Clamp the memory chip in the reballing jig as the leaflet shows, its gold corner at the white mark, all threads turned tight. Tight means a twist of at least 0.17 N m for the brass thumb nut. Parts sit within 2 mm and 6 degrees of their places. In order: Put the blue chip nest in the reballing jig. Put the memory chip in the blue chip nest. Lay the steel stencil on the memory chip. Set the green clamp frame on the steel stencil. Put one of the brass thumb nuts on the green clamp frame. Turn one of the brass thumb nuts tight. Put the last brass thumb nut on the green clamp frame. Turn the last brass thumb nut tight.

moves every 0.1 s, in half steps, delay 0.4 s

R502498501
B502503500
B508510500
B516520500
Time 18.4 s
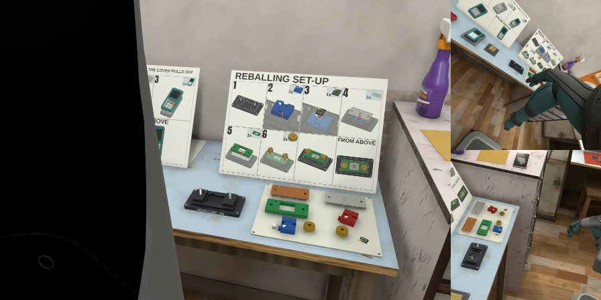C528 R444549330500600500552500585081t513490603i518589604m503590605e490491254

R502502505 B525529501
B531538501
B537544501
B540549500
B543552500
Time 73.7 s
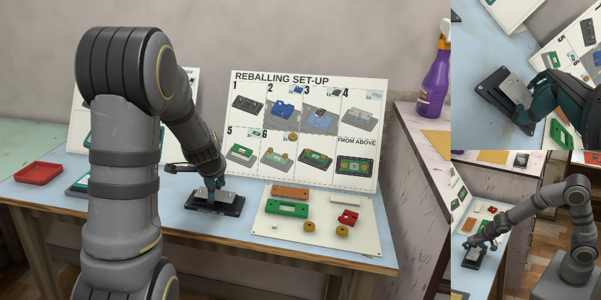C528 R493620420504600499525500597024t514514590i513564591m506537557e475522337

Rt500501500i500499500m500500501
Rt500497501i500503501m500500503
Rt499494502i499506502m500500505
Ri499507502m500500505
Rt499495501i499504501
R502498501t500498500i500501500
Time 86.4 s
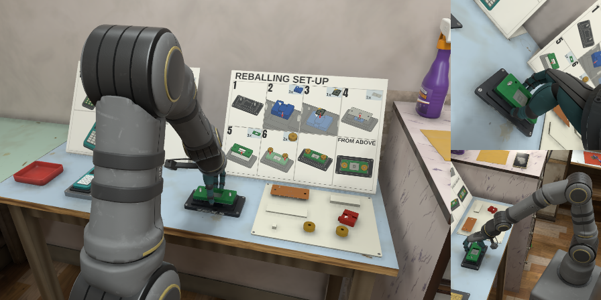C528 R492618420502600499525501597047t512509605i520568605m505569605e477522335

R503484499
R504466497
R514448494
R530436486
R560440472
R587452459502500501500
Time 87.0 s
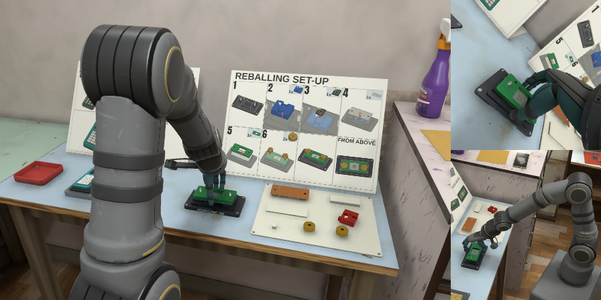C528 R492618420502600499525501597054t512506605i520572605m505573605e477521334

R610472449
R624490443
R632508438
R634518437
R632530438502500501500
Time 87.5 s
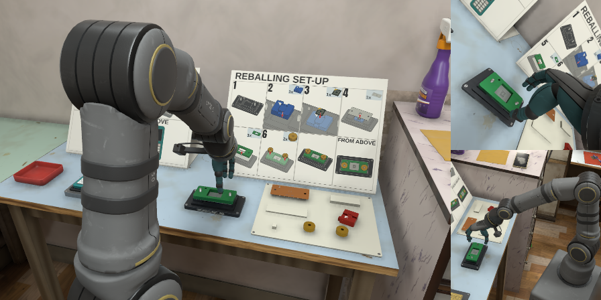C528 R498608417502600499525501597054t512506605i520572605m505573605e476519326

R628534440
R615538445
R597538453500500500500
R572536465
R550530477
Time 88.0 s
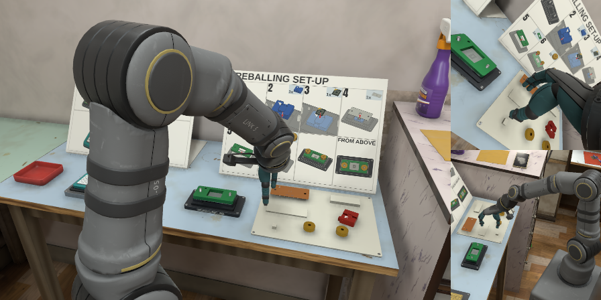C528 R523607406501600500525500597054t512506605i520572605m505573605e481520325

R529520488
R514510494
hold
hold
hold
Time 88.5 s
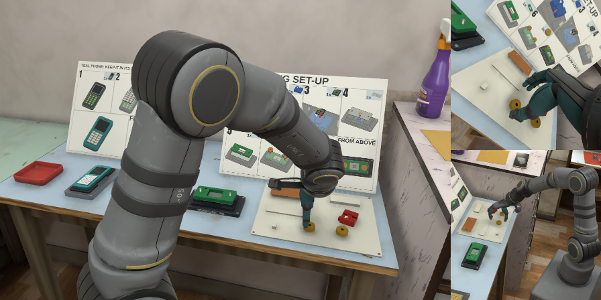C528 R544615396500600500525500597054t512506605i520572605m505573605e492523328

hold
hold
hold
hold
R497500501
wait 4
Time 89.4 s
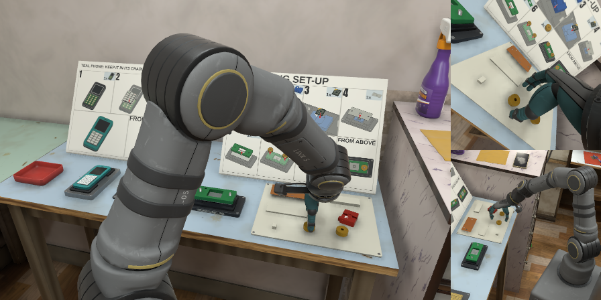C528 R546616395500600500525500597054t512506605i520572605m505573605e494524328

R500506500t500505500i500495500m500495500
R500512500499500502500
R500520500t500505500i500495500m500495500
R500522500t500504500i500495500m500495500
R500522500t500504500i500496500m500495500
R500520500t500504500e518506496
R500514500t500502500
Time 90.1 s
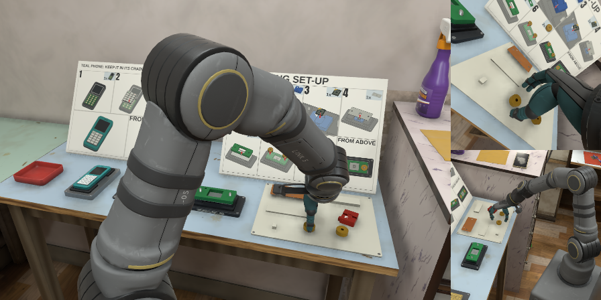C528 R545617395500600500525500597048t512509605i520569605m505570605e494524328

Rt500507499i500496500m500496499
Rt500501500i500499500m500499500
Rm500501500
hold
Ri500501500
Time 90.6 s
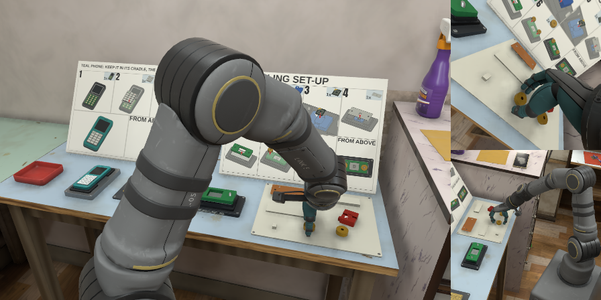C528 R545621395500600500525500597038t513513605i520564605m505564605e497525328

Rt500505500i500495500m500495500
hold
Rt500505500i500495500m500495500
Rt500505500i500495500m500495500
Rt500504500i500495500m500495500
Rt500505500i500495500m500495500
Rt500505500i500495500m500495500
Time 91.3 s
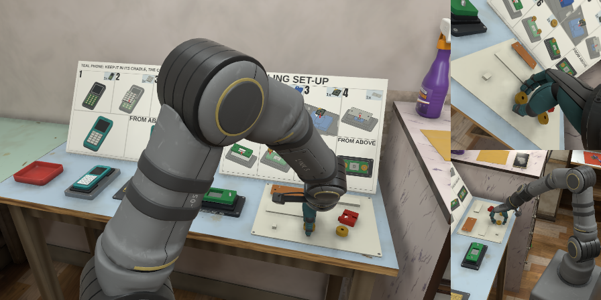C528 R545622395500600500525500597029t513518605i520560605m505560605e497525328

Rt500501500i500498500m500499500
Rt500507498i499497499m500497498
Rt501513496i499495498m500494497
Rt502518494i499493497m500492496
Rt502516495
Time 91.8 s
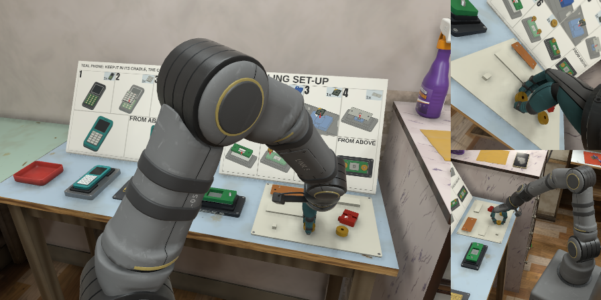C528 R545622395500600500525500597019t513523605i520554606m505555606e497525328

R502494501t501516495i499492498m500491497
R502482501
R497474501500496500500
R491472504500488500500
R479476509500470500500
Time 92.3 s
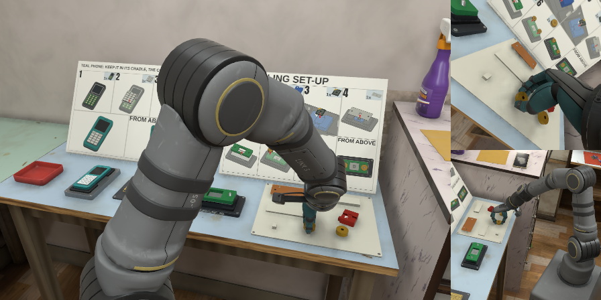C528 R545622395500600500525500597016t513525604i520553605m505554605e497525328

R469478516500448500500
R456476520500426500500
R443474527502408501500
R432472530502396501500
R423470534500390500500
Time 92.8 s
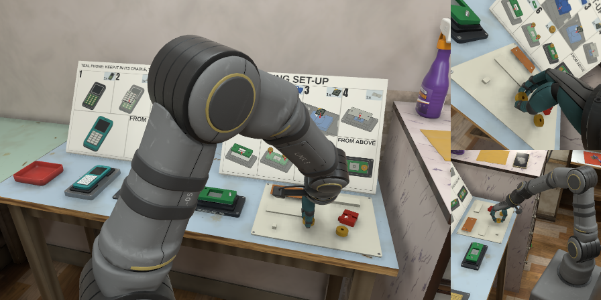C528 R544618396500600500519500598016t513524604i521552605m506554606e495524327

R418470536500388500500
R413470538500386500500
R413474538499388502500
R412474540499388502500t503516495m499490496
R412478540499388502500
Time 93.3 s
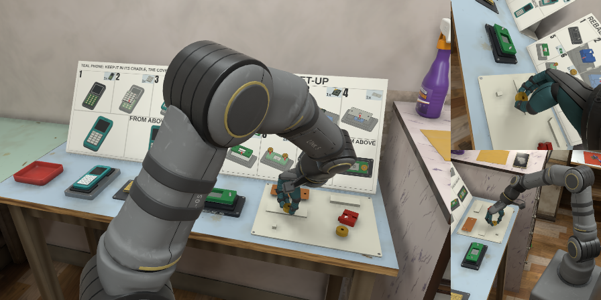C528 R534613400500600500466500594016t512524604i521552605m506554606e499526329

R412480540500388500500
R410482539500388500500
R409484541500388500500
R410490539499388502500
R412496540500388500500
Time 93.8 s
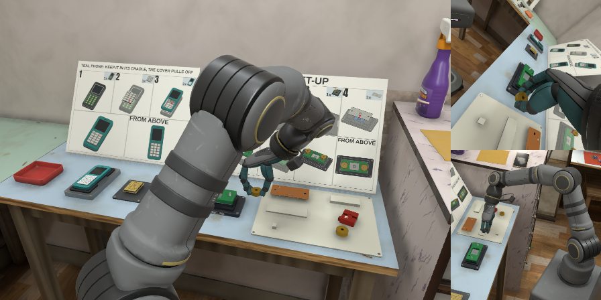C528 R515607409500600500406500535016t513524604i521552605m505554605e504532339

R418502536500388500500
R424508533500388500500
R439518527500394500500
R454526519500402500500
R469532511500420500500
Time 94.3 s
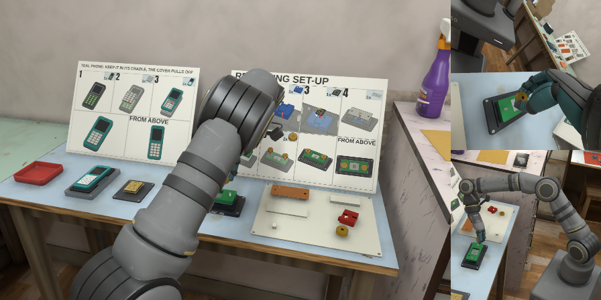C528 R498605416500600500406500465016t514524604i521552605m505554605e503543356

R483532507500440500500
R494526503500462500500
hold
hold
R501500498
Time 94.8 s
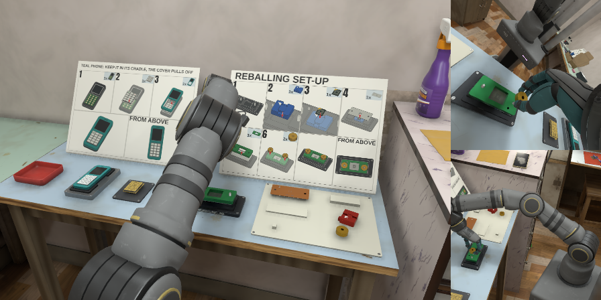C528 R484608422500600500460500409016t514524604i521552605m505554605e493553370

Rt500516495i498492497m500491496
hold
hold
hold
hold
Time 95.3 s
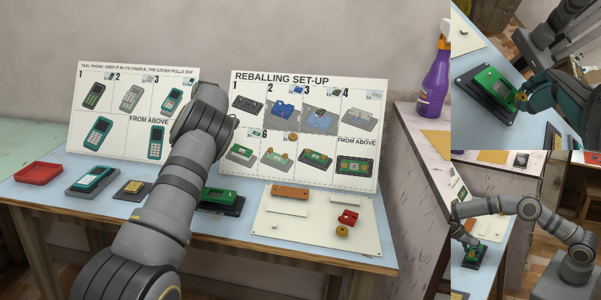C528 R483612422500600500475500403016t514524604i521552605m505554605e490555371

hold
hold
R503498499
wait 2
R504500497
R504502497
R504504497
R501506498
R501508498
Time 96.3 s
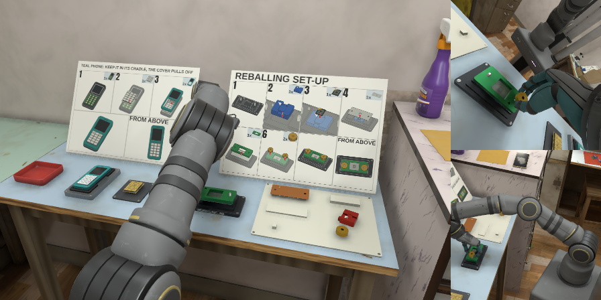C528 R483612422500600500475500403016t513524604i520552605m506554605e491555371

R501508498
R501506498
hold
hold
R501500498500516500500
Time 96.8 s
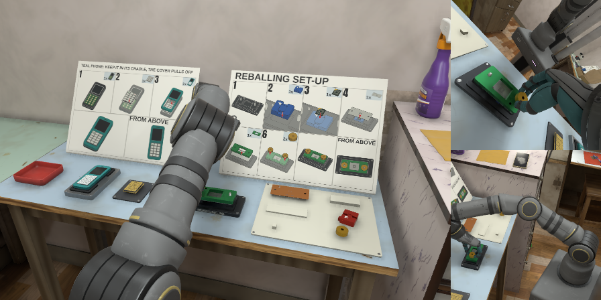C528 R484613422500600500475500403016t513524604i520552605m506554605e491555371

R501500498500534500500t502517495i499494498m499492497
R501500498500564500500
R501500498500588500500
R501500498500614500500
R499500497500632500500
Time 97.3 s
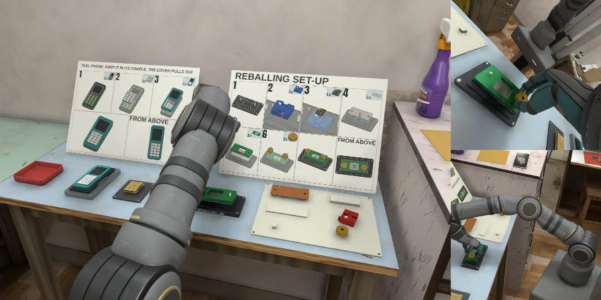C528 R484614422500600500474500403016t513523605i520551605m506553605e491555371

R499500497499642502500
R499500497501648503500
R500498500501648503500e500410405
R500498500499650502500
R500498500499650502500
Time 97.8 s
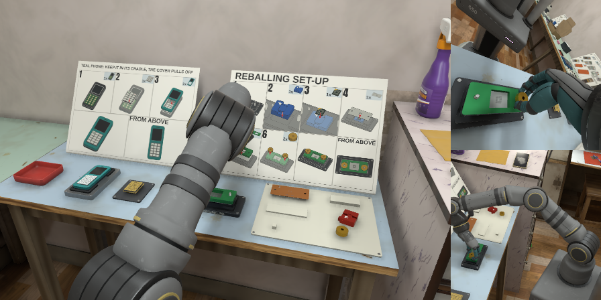C528 R484614422501600500423501436016t512524605i520551605m505553605e498550365

R500498500500650500500
R502500501500648500500
R503500499500644500500
R503500499500626500500
R503500499501606498500
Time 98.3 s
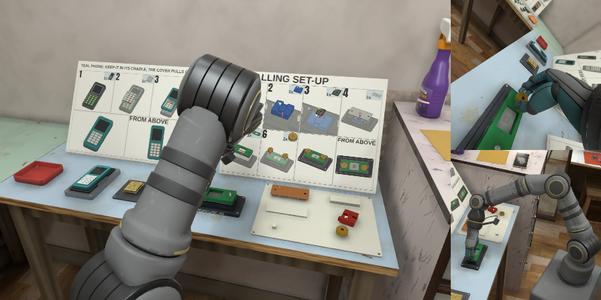C528 R483614422500600500409500542016t512524605i520551605m505553605e498533347

R503500499501590498500
R503500499501580498500
R503500499502572501500
R503500499502566501500
R502500501502562501500
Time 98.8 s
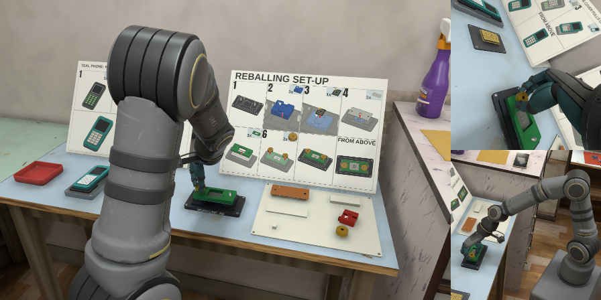C528 R483614422500600499476501597016t512525604i520552605m505554605e484522335

R502500501501562498500
R503500499499574497500
R504500500499594497500
R506500501499614497500
R506500501500630496500
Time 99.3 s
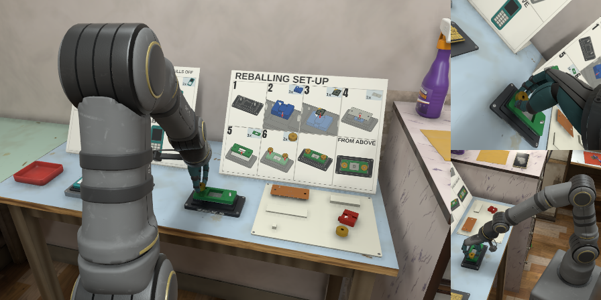C528 R483614422499600500520501598016t513525604i521553605m505555605e473521333

R506500501500640496500
R504500500499646497500
R505500498499648497500
R504500497498648499500
R504500497496648498500
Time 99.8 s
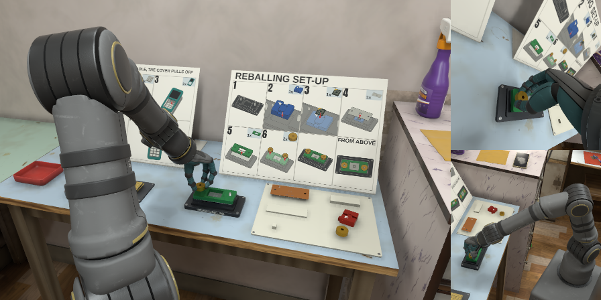C528 R483614423498600500582501558016t514525605i521553605m505554605e462523338

R504500497496648500500
R504500497497648501500
R502500496497648501500
R502500496497640501500
R502500496497620501500
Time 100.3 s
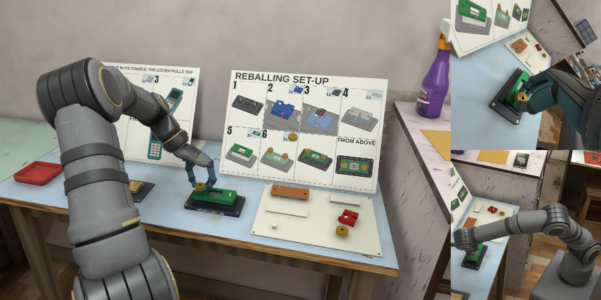C528 R484614423500600501592501460016t514523605i520551605m505553605e452535355

R502500496497592501500
R501500498497556501500
hold
hold
hold
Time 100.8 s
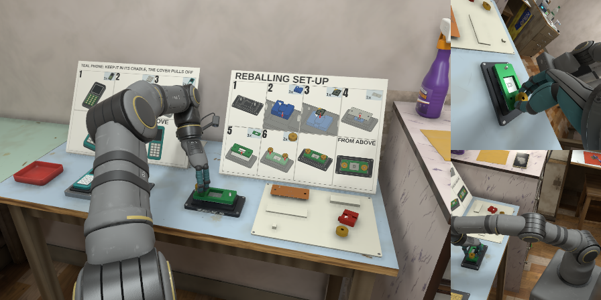C528 R484614422500600501520501402016t513524605i520551605m505553605e459551371

hold
R501500498500496500500t502512497i499496499m500495498
R499498497500490500500t500503500i500499500m500499500
R499498497500474500500t500499500i500501500m500501500
R499500497500454500500t500499500i500501500m500501500
R499500497500420500500t500499500i500502500m500502500
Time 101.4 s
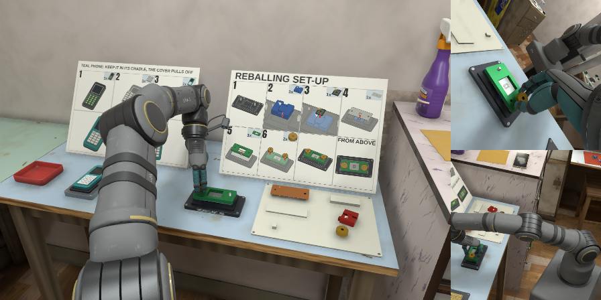C528 R484614422500600500502500400016t512524605i520551605m505553605e463554373

R500498500500390500500t499499500i500503500m500503500
R500498500500368500500t499497499i500504500m500504500
R503496499500358500500
R503498499500356500500t500499500
R501498498501354498500i500502500
